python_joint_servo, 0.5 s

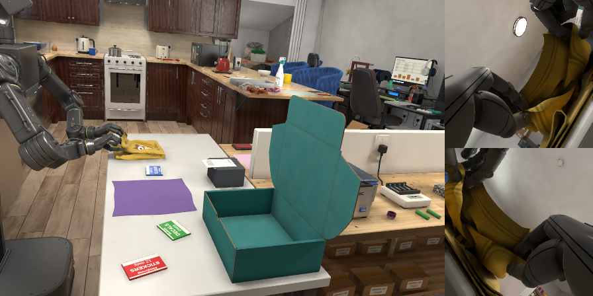R joints 37 40 -95 115 -68 -75 89, 461 -65 829, 89 0 -45, 42 36 83, 0, tips 13 33 103, 16 44 104, 5 37 54, -9 36 47, -18 35 43. L joints 34 40 -93 116 -69 -74 87, 454 66 830, 89 0 -45, -42 36 -83, 2, tips 14 -35 103, 18 -50 105, 3 -49 105, -11 -48 102, -23 -49 92. Torso joints 673. Base. Camera 452 -1446 1302, 29 90 -31, 96 -28 9
right.servo_j([0.654, 0.698, -1.663, 2.011, -1.179, -1.308, 1.550])
right.gripper.move(0.000)
right.move_thumb(0.013, 0.033, 0.103)
right.move_index(0.016, 0.044, 0.104)
right.move_middle(0.005, 0.037, 0.054)
right.move_ring(-0.009, 0.036, 0.047)
right.move_little(-0.018, 0.035, 0.043)
left.servo_j([0.599, 0.703, -1.617, 2.026, -1.205, -1.295, 1.524])
left.gripper.move(0.002)
left.move_thumb(0.014, -0.035, 0.103)
left.move_index(0.018, -0.050, 0.105)
left.move_middle(0.003, -0.049, 0.105)
left.move_ring(-0.011, -0.048, 0.102)
left.move_little(-0.023, -0.049, 0.092)
torso.move(0.673)
base.move(0.000, 0.000, 0.000)

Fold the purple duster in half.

right.servo_j([0.593, 0.703, -1.575, 2.021, -1.191, -1.252, 1.518])
right.gripper.move(0.013)
right.move_thumb(0.013, 0.021, 0.104)
right.move_index(0.012, 0.058, 0.105)
right.move_middle(0.005, 0.037, 0.061)
right.move_ring(-0.009, 0.034, 0.055)
right.move_little(-0.017, 0.033, 0.050)
left.servo_j([0.535, 0.707, -1.526, 2.035, -1.219, -1.236, 1.495])
left.gripper.move(0.022)
left.move_thumb(0.013, -0.022, 0.104)
left.move_index(0.018, -0.057, 0.106)
left.move_middle(0.003, -0.057, 0.105)
left.move_ring(-0.011, -0.057, 0.102)
left.move_little(-0.023, -0.058, 0.092)
